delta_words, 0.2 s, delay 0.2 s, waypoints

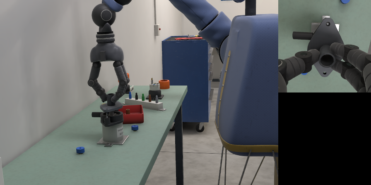R -110 278 1304, 2 100 -2, 98 -2 -21, 15, tips 0 -19 176, 15 18 178, -15 19 178. Base. Camera 435, -1 20 98, 100 4 0

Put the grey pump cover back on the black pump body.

R left 1 down 20 tipaway 0 close 14t500508497i500493498m500491497 B499500500
